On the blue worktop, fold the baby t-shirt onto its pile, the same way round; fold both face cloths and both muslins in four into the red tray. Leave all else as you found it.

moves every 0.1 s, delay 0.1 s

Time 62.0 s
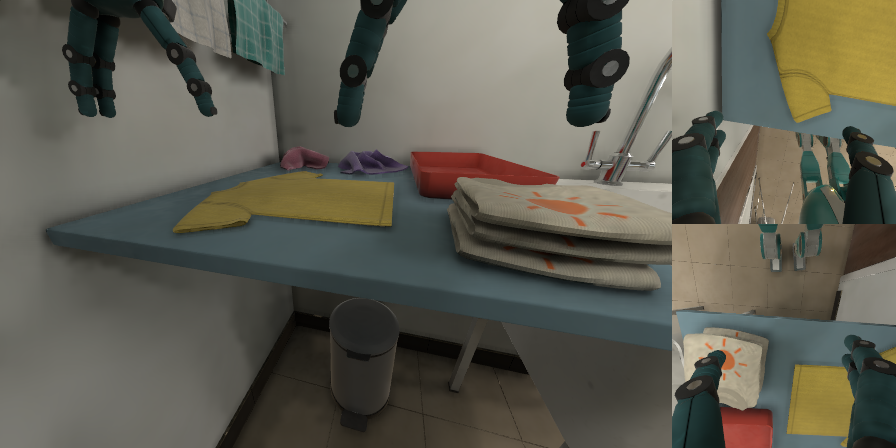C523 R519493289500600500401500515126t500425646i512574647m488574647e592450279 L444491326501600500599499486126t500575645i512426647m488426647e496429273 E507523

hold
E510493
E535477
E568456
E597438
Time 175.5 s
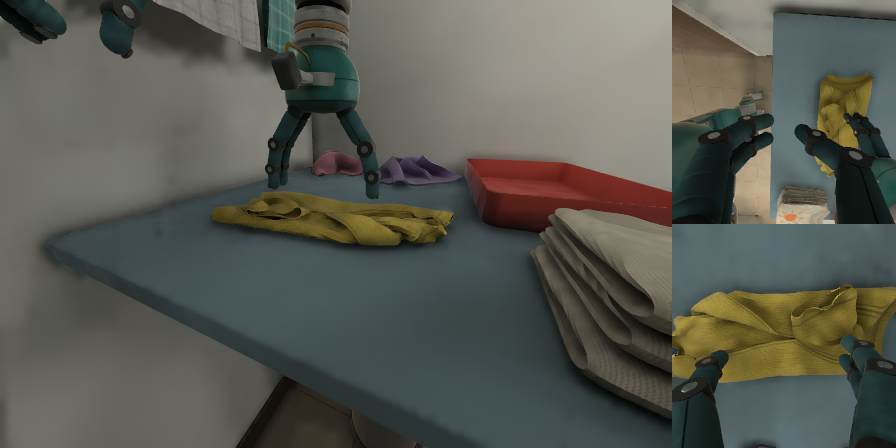C523 R495515325497600501407497536124t500428646i512570647m488570647e556462279 L455481297500600500543500590023t500521646i512481647m488481647e511424248 E517523

R500513499e502504500
R500513500e502506500
R500513500e501507500
R500510500
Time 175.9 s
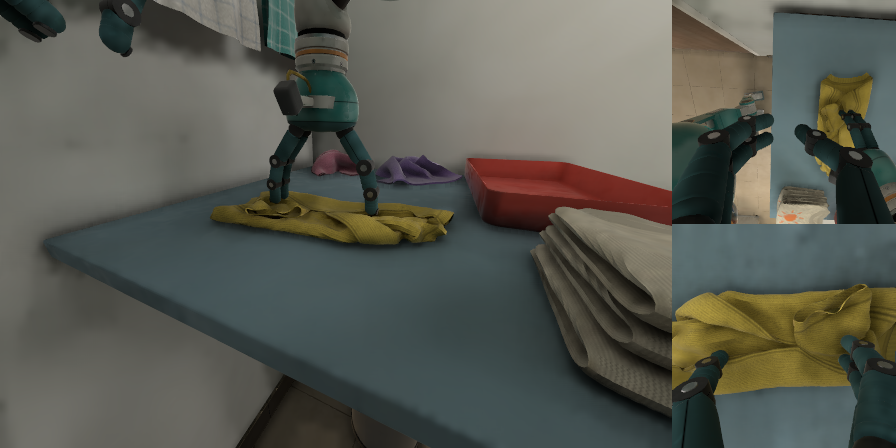C523 R495520325497600501407497536124t500428646i512570647m488570647e556463279 L455481297500600500543500590023t500521646i512481647m488481647e511424248 E517523

R500507501
hold
hold
hold
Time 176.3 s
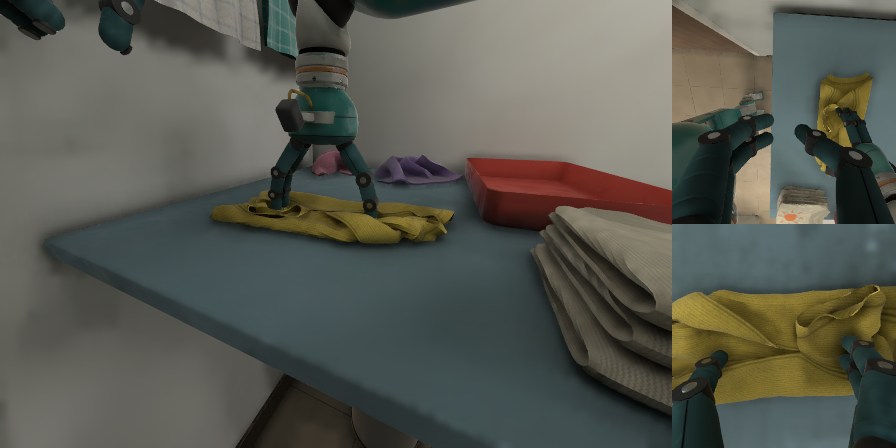C523 R495523325497600501407497536125t500428645i512570647m488570646e556465279 L455480297500600500543500590023t500521646i512481647m488481647e511424248 E517523

Ri500501500
hold
hold
Rt500501500
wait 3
R500501500
hold
R500502500
R500503500
hold
Ri500499500m500500501
hold
hold
R500503500500498499500t500501501
R500503500500495499500
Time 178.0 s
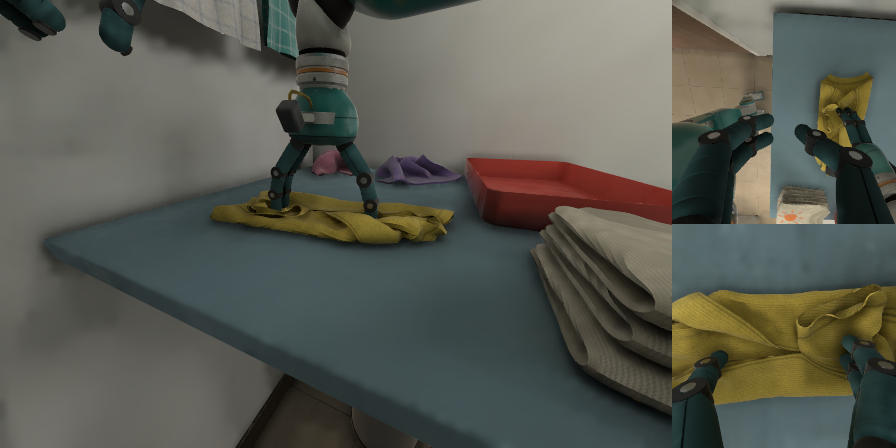C523 R495523325497600501407497536125t500428645i512571646m488571647e556465279 L455480297500600500543500590023t500521646i512481647m488481647e511424248 E517523

R500502500500492500500
R500503500499490500500
R500503500499488499500m500499500
R500503500500488499500
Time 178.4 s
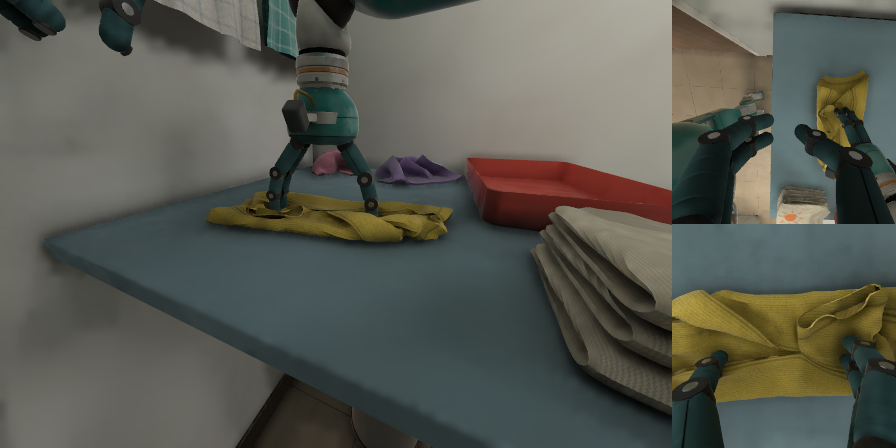C523 R495523325498600501403498525126t500428646i512571646m488571647e556465279 L455480297500600500543500590023t500521646i512481647m488481647e511424248 E517523

R500503499500488500500
R501503499499488500500
R501503499499488500500i500498501
R501503500500488500500m500498500
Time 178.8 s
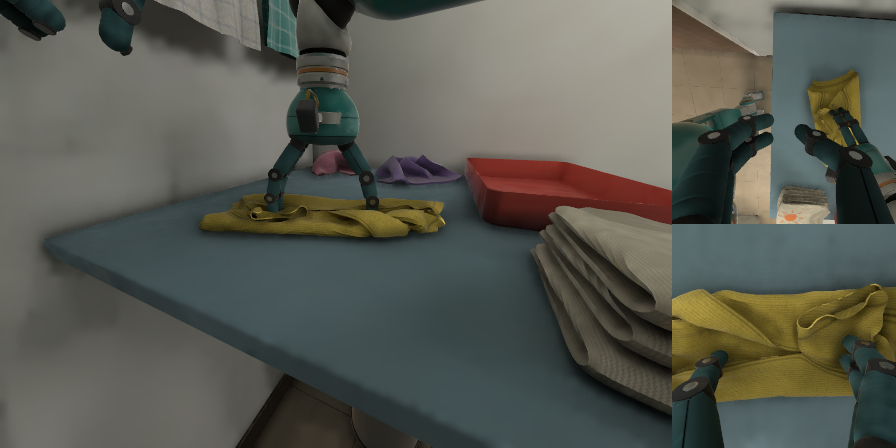C523 R495523325497600500400497508126t500428646i512571646m488571647e556465279 L455480297500600500543500590023t500521646i512481647m488481647e511424248 E517523

R501503500500488499500
R501503499500488499500
R501503499500488500500
R501503499499488500500i500497501
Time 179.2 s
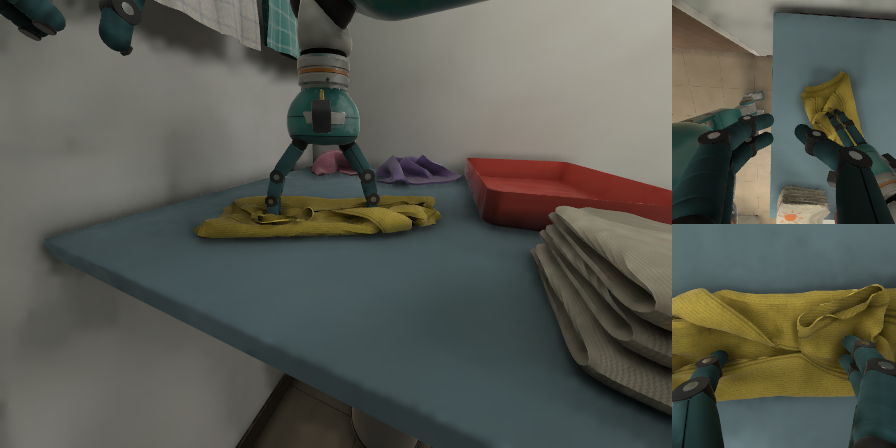C523 R495523325498600500400498493126t500428646i512571646m488571646e556465279 L455480297500600500543500590023t500521646i512481647m488481647e511424248 E517523

R502503500499488499500
R502503500500488499500
R501503500500490500500t500501500
R501503499500493500500
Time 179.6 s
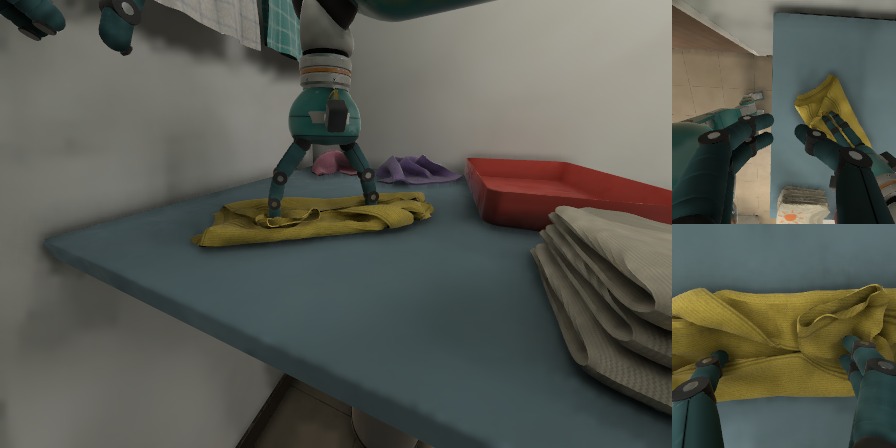C523 R496523325497600500403498475125t500428646i512571646m488570646e557466279 L455480297500600500543500590023t500521646i512481647m488481647e511424248 E517523

R501503499500496499500
hold
Rt500501500
Ri500497501
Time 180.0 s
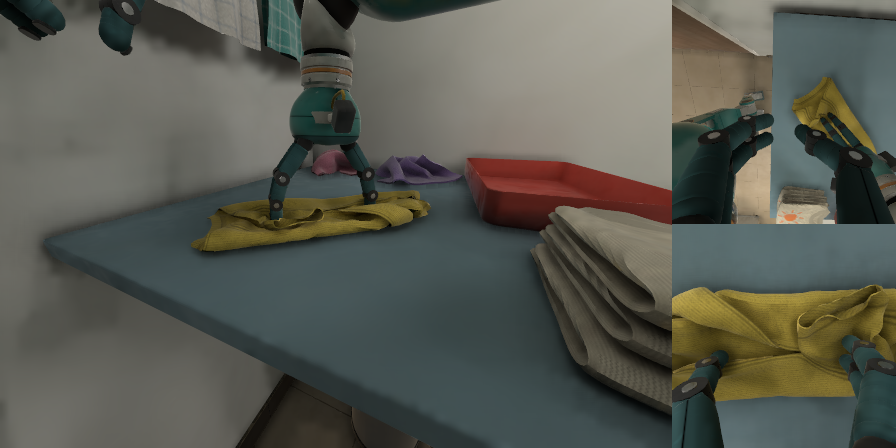C523 R496523325497600500404497471125t500429645i512571646m488570646e557466279 L455480297500600500543500590023t500521646i512481647m488481647e511424248 E517523

hold
R501503499500497499500m500499501e499497500
R501503499500494499500
R502503500500490499500
R502503500499488499500
R503503499500487499500
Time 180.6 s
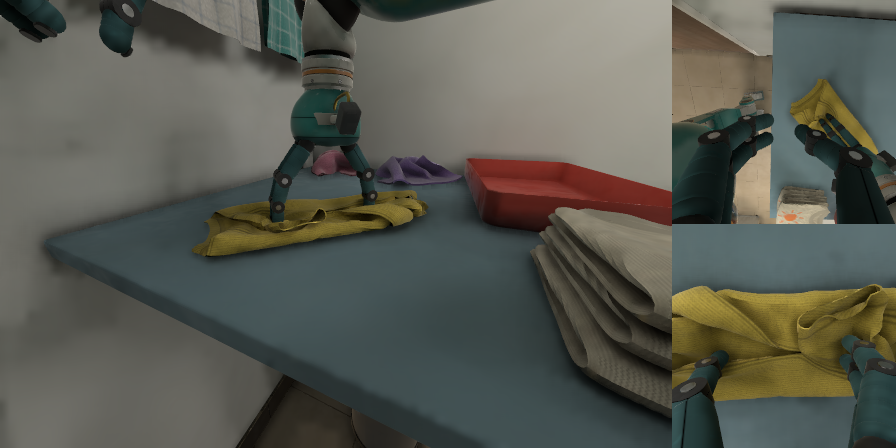C523 R496523325497600499408497461125t500429645i512571646m488571647e557465279 L455481297500600500543500590023t500521646i512481647m488481647e511424248 E517523

R502503499500487499500
R503503499500487499500
R503503499500487499500
R503503500500487499500
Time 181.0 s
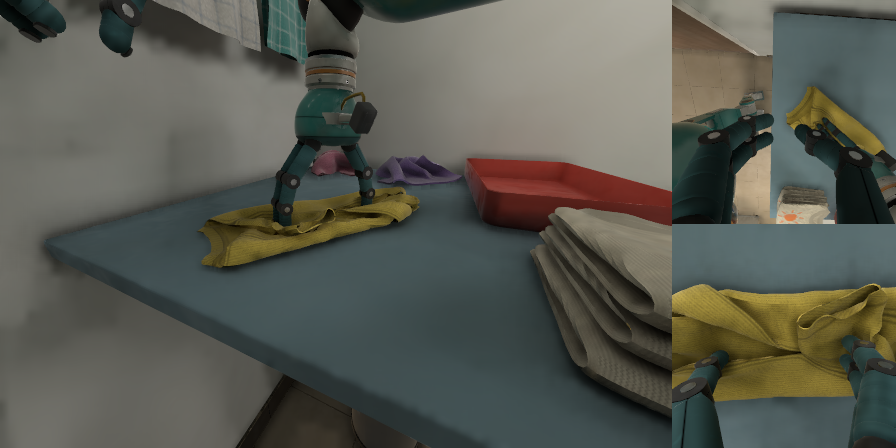C523 R497523325497600499417497445125t500429645i512571646m488571647e558465279 L455481297500600500543500590023t500521646i512481647m488481647e511424248 E517523

R503503500500487499500
R503503499500487499500m500498500
R503503499500487499500t500500501
R504503500500487499500
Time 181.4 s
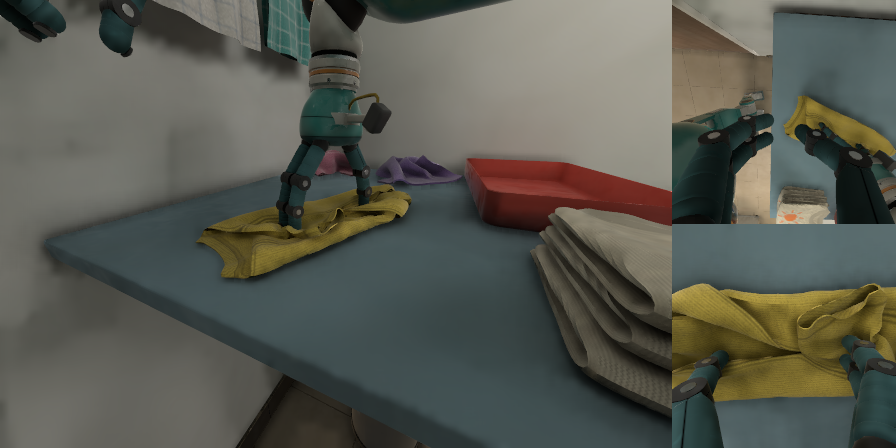C523 R498523325497600498426497432125t500429645i512571646m488571647e558465279 L455481297500600500543500590023t500521646i512481647m488481647e511424248 E517523

R504503500500487499500i500497502m500498501
R504503500500487499500
R504503500500487499500
R504503500501487500500t500501500
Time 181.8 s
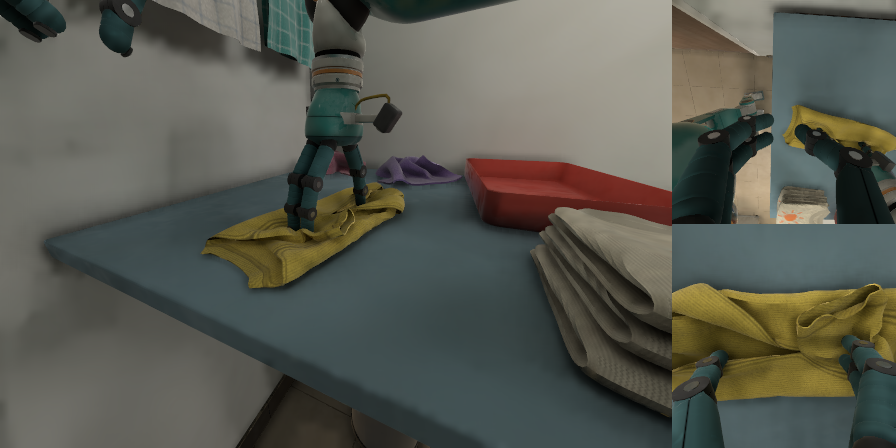C523 R499523324498600498440497420125t500428646i512571647m488570647e559466279 L455481297500600500543500590023t500521646i512481647m488481647e511424248 E517523

R504503500501488500500
R504504500500490499500t500500499i500496500
R503504499500492499500
Rm500499500e501497500
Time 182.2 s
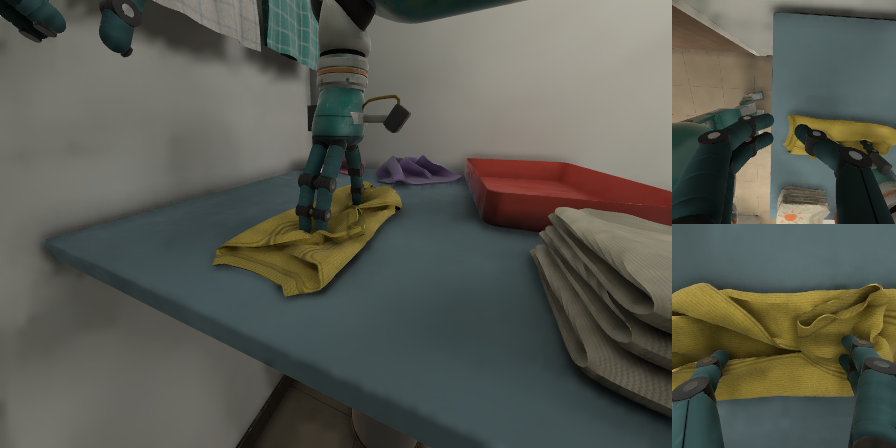C523 R501523324498600497455497411125t500428645i512570647m488570647e560466278 L455481297500600500543500590023t500521646i512481647m488481647e511424248 E517523

R501503500
Ri500498501
hold
R501503500501499499500m500499501
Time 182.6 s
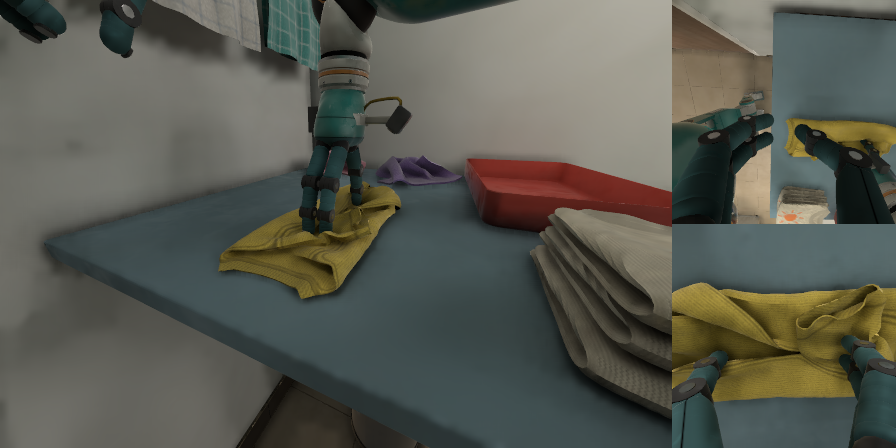C523 R501523324498600497457497410125t500428645i512570646m488570646e561465278 L455481297500600500543500590023t500521646i512481647m488481647e511424248 E517523

R501502500t500506501i500494501m500495501
R501498500t500513500i500487500m500487500 L501501503
R501492500m500488500 L503502506
R501485500t500510500i500488500m500489500 L504504509
R500480500502500499500t500506500i500489500m500489500 L505504511
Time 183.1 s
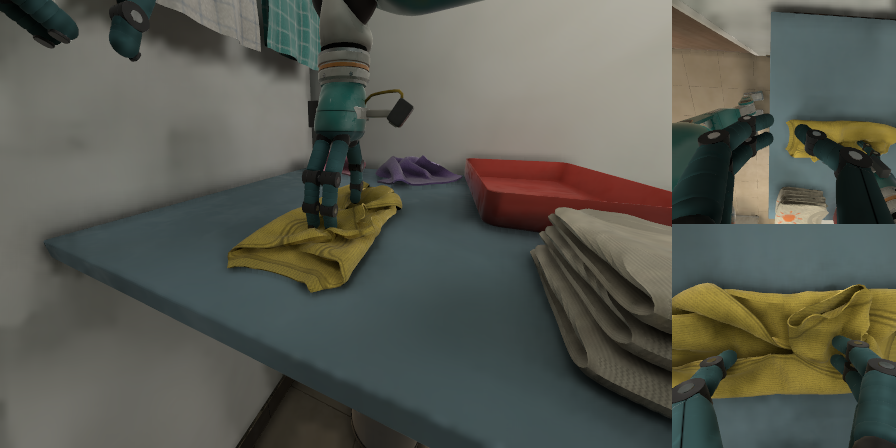C523 R501521324499600498458498409102t500440645i512559647m488559647e561464278 L456481299500600500543500590023t500521646i512481647m488481647e511424248 E517523

R501480500t500505500i500488500m500488500 L506504513
R502484501t500505500i500488500m500488500 L506505513
R503489501500503500500t500506500i500488500m500488500 L507506514
R504492501500505500500t500508500i500488500m500488500 L507506515
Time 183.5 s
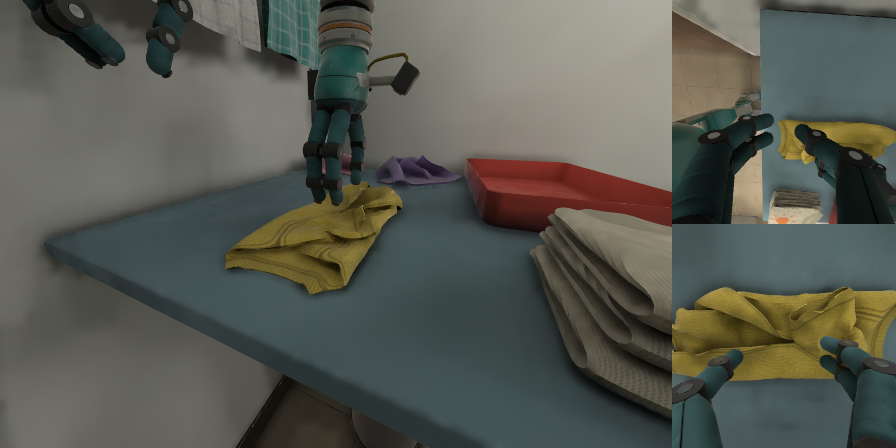C523 R502513324500600500457499410083t500446645i512546647m488547647e561460278 L459483304500600500543500590023t500521646i512481647m488481647e511426251 E517523

R505493501500506500500t500509500i500488500m500488500 L507506516e499502507
R507493502500506500500t500509500i500488500m500488500 L508505516e499502506
R509494503500506500500t500509500i500488500m500488500 L508505516e499503507
R511495503500506500500t500509500i500488500m500488500 L509506517e499505509
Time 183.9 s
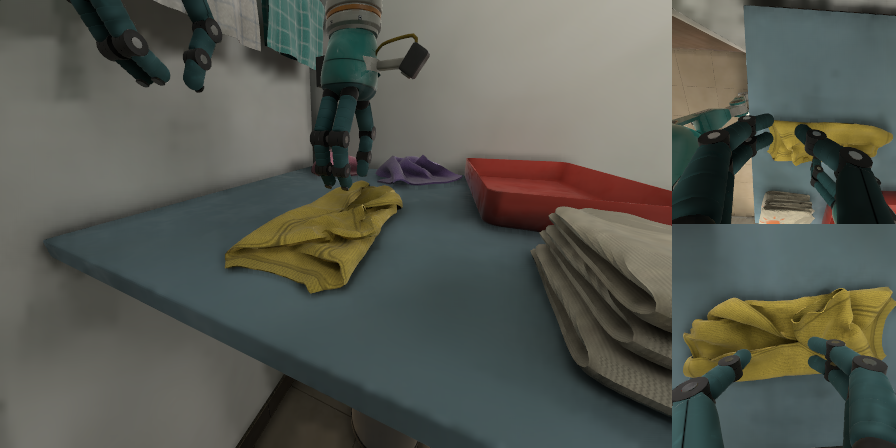C523 R505510325500600500449500414060t500456646i512532647m488533647e563458278 L462485311500600500543500590023t500521646i512481647m488481647e511427255 E517523

R512495504500506500500t500512500i500493500m500489500 L509506518e500504507
R513497504500507500500t500512500i500495500m500495500 L509506517e499504508
R514496504500507500500t500512500i500496500m500496500 L509506517e499506509
R514496504500506500500t500509500i500499500m500499500 L510506518e499506509
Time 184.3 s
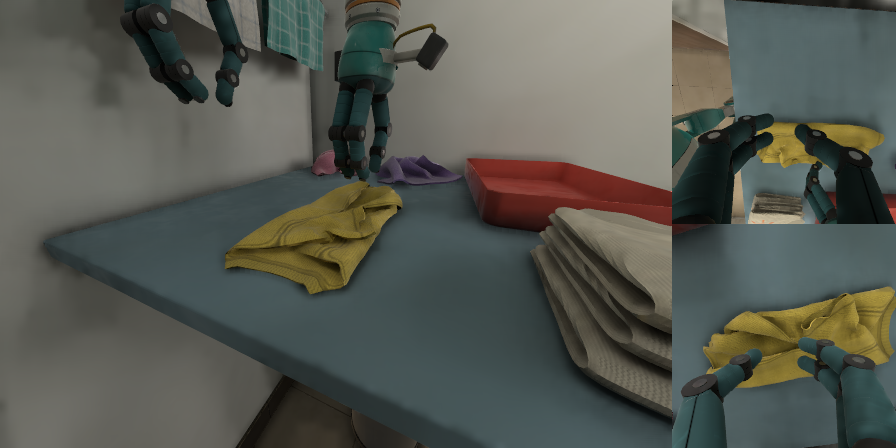C523 R511508327499600500440500420035t500470646i512523647m488522647e567457277 L467488319500600500543500590023t500521646i512481647m488481647e511430259 E517523

R514497505500506499500t500511497i500490497m500489497 L510506518e498504509
R514497505500506499500t500503500i500499500m500499500 L510505518e498503508
R513498505500506500500t500506499i500495499m500495499 L509507517e498506510
R513498505500506500500t500513496i500491497m500492497 L509506517e498505509
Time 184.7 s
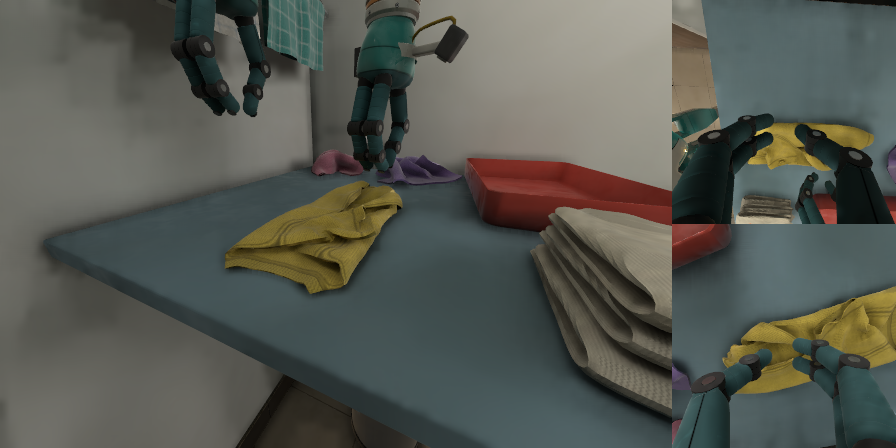C523 R516506328500600500434500425022t500478644i512518646m488517646e570456277 L471491326500600500543500590023t500521646i512481647m488481647e510432262 E517523

R512499505500507500500t500500501i500502501m500503501 L510506517e498503507
R511499505500507500500 L510506517
R510499505500507500500 L510506516
R510498505500507500500t500497501 L510505516
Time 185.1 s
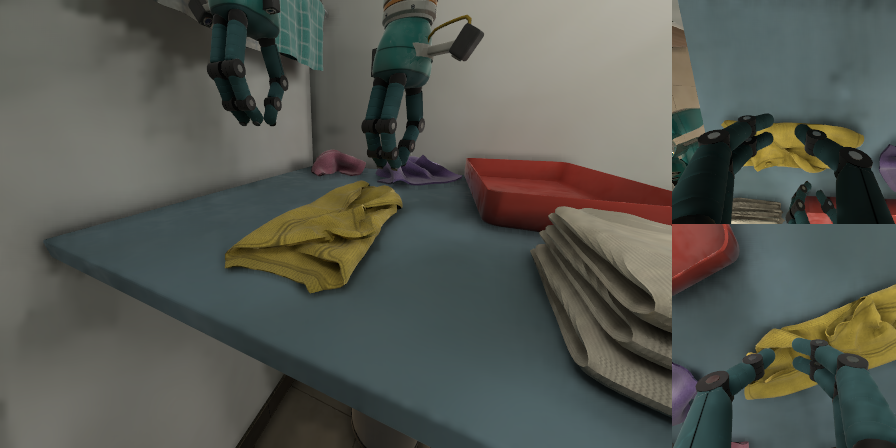C523 R521506331500600500426500432021t500480645i512518646m488518646e572456276 L475494333500600500543500590023t500521646i512481647m488481647e509433267 E517523

R509498505500508500500 L510506516
R509499505500508500500i500501500 L510507516
R509499505500508500500 L510506516
R509499505500508500500 L510506516
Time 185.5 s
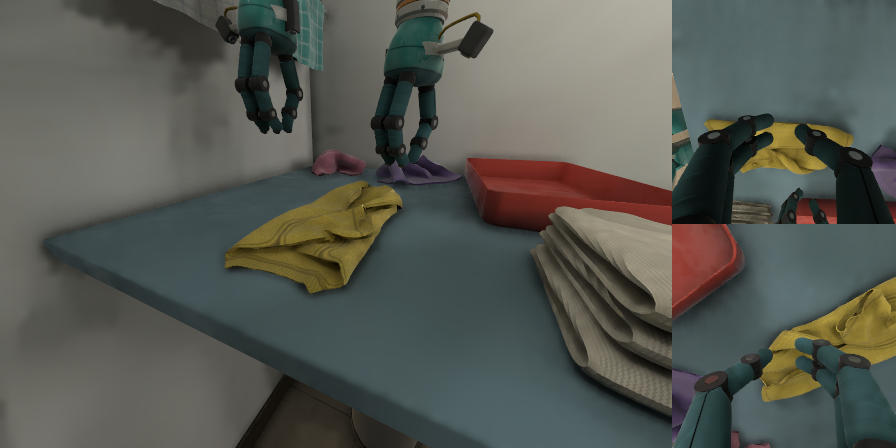C523 R526505333500600500418500443024t500479646i512520647m488520647e574455275 L481496341500600500543500590023t500521646i512481647m488481647e507437272 E517523

R509499506500508500500 L510506516e495502509
R509499506500507500500 L511506516e495503509
R509499505500507500500 L511505516e495504509
R509500505500508500500 L511506515e495504509
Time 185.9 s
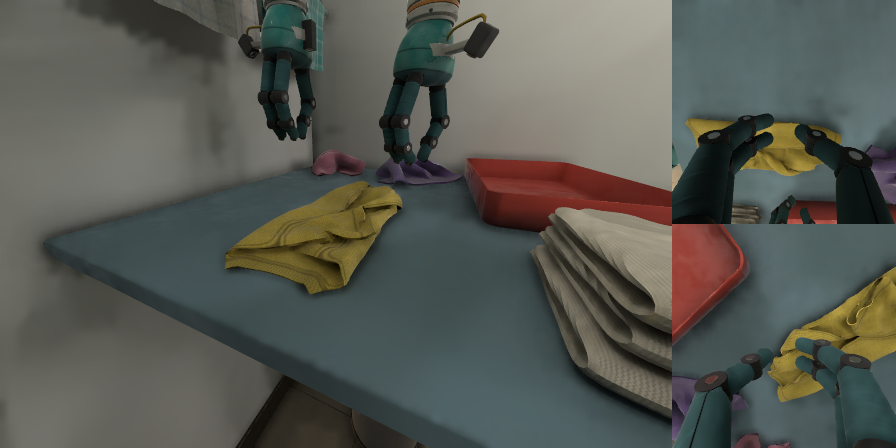C523 R529505335500600500413500451024t500479646i512520647m488520647e574455275 L485499347501600500543500590023t500521646i512481647m488481647e506438275 E517523

R509500506500508500500 L511507515
R508499506500508500500 L510506515
R506499505501506500500 L509504512
R504501503500504499500 L507503509
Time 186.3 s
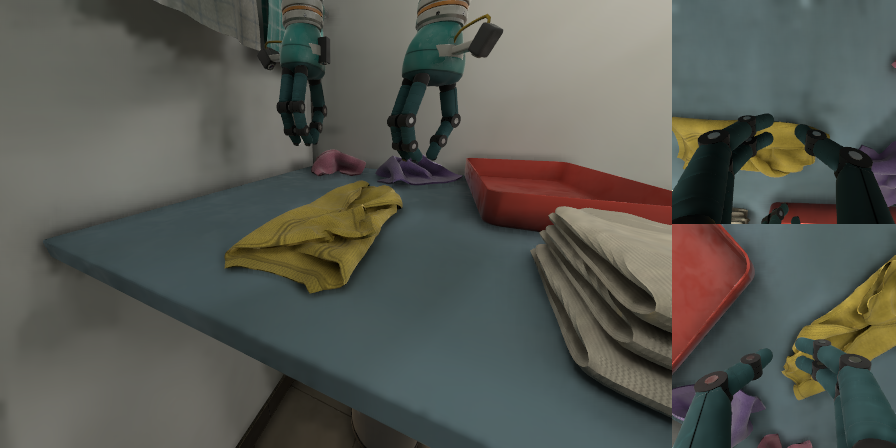C523 R533504337500600500407500462024t500479646i512520647m488520647e575455275 L490501354501600499543500590023t500521646i512481647m488481647e503441281 E517523

R503500502500502500500
R500500501500501500500
R500500500 L500500500501500501500
hold
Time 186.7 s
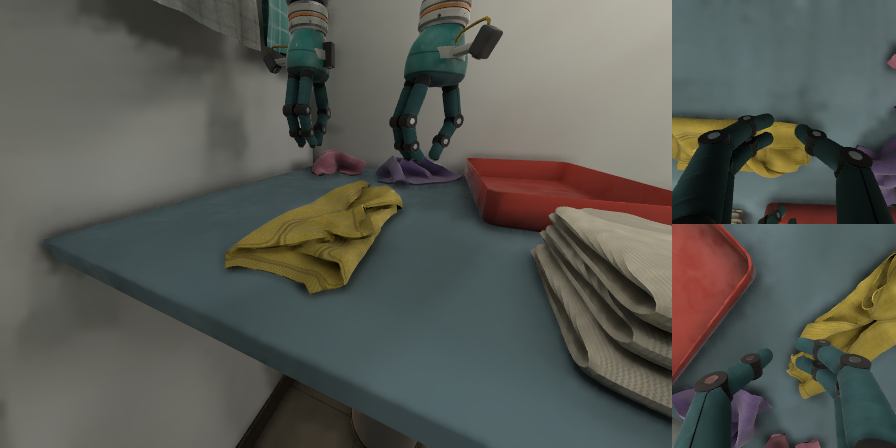C523 R534505338500600500407500464024t500479646i512520647m488520647e574455275 L491502355501600500543500590023t500521646i512481647m488481647e502441282 E517523

L500500500500500500500
L501500500
R497502499500503501500 L504502500499500499500
R495503499500506503500 L508505501
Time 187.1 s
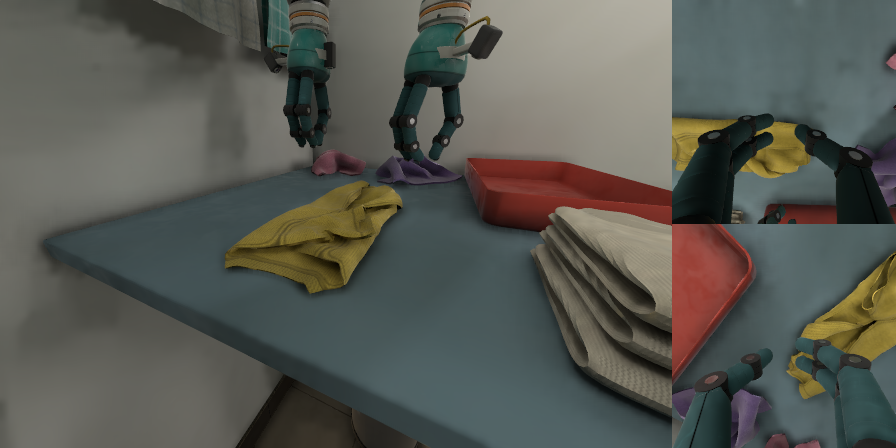C523 R533505338500600500406499466024t500479646i512520647m488520647e574455275 L492502355500600500543500590023t500521646i512481647m488481647e502442282 E517523

R493506499499509505500 L512508502499500498500
R491507499499512506500e503504499 L515511501499500497500
R491509498499513506500e505505499 L515513501499500496500
R492509498499514506500e506507499 L514513502499500496500
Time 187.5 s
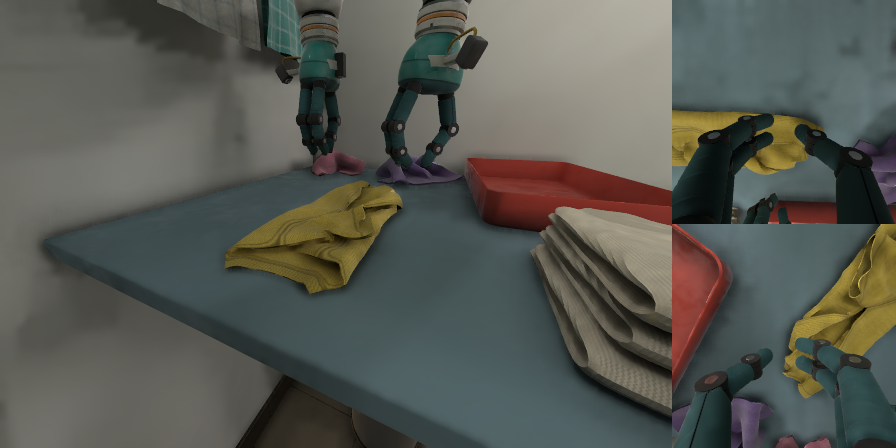C523 R530507337493600499402493480024t500479646i512520647m488520647e575457275 L497506355504600498543500590023t500521646i512481647m488481647e502443282 E517523

R493511499499514507500e507510498 L513513502498500497500
R494511499500513507500 L511513502498500497500
R497512499499512506500 L509515501499500497500
R498513499499511505500 L508516501499500497500e501514502
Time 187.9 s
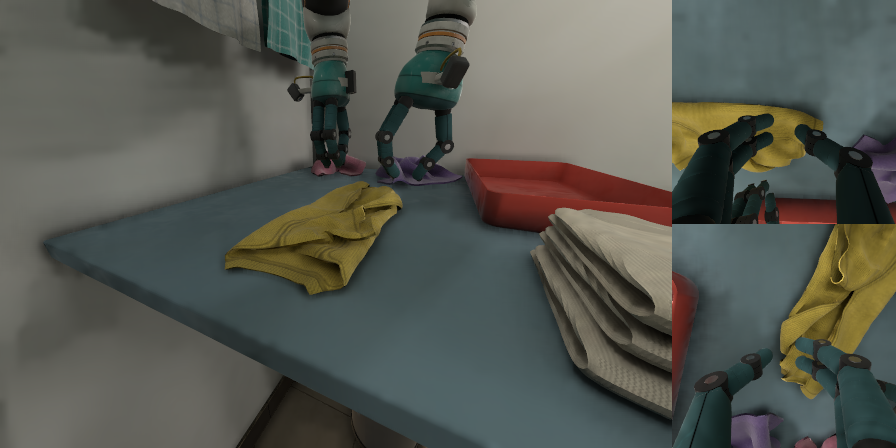C523 R527513337482598501402482502024t500479646i512520647m488520647e579462274 L503513356509599495543500591023t500521646i512481647m488481647e501447285 E517523

R499512500500507503500 L507516501
R500514500 L506517501500500499500
R500515500 L505517501
R500515499 L504518500
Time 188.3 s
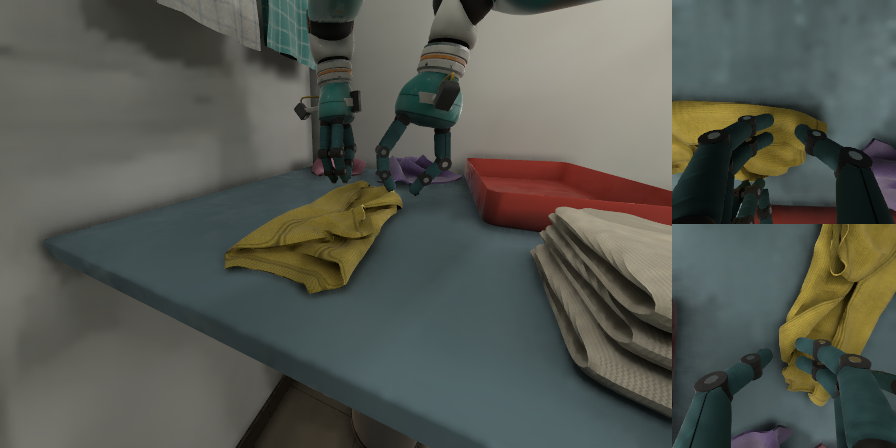C523 R527518337480598502402480508024t500479646i512520647m488520647e580465274 L505519356511599495543500591023t500521646i512481647m488481647e502451285 E517523

R500513500 L502516500
R500510500 L501511500
R500505500 L500505500
L500502500
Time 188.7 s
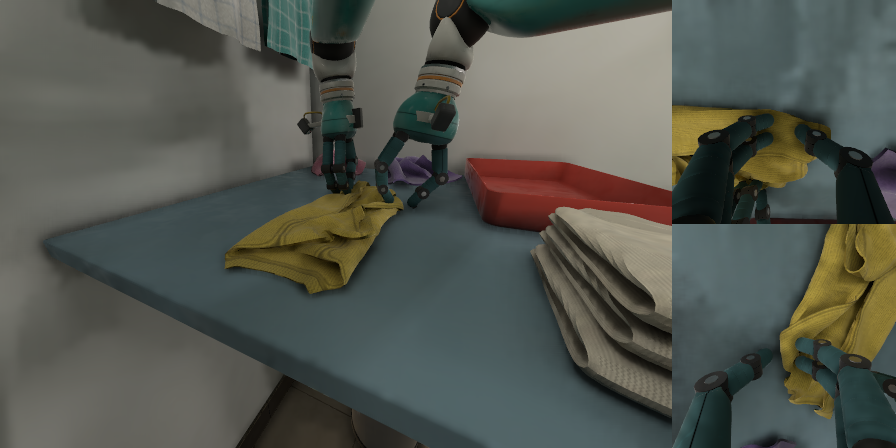C523 R527523337480598502402480508024t500479646i512520647m488520647e580468273 L506524356511599495542500591022t500520646i512481646m488481647e502455286 E517523

hold
L500502500
Rt500504500i500495500m500495500
R502501500t500505500m500494500
R503501500t500505500i500495500
R504500500t500505500i500494500m500494500
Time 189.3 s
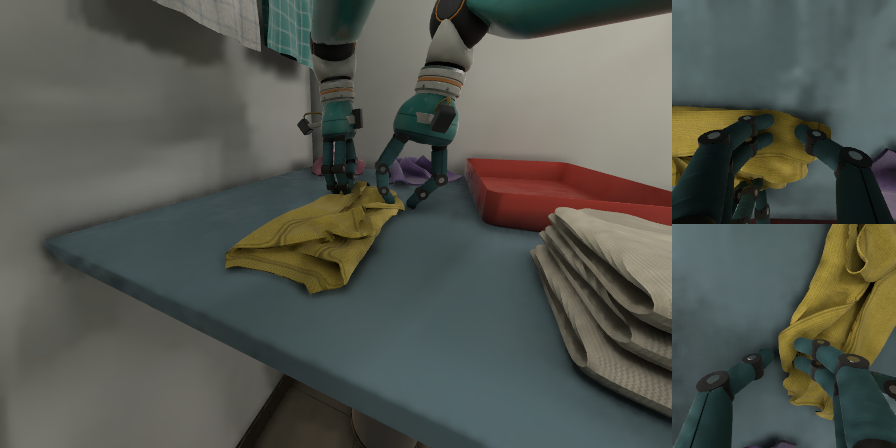C523 R527523337480598502402480508017t500482645i512517647m488516647e581468273 L506524357511599495542500591022t500520645i512481646m488481647e502455286 E517523

R503500500t500505500i500494500m500494500
R503500500t500505500i500494500m500494500 Lt500499500
R503501500t500505500i500494499m500494499
R504501500t500505500i500494499m500493499
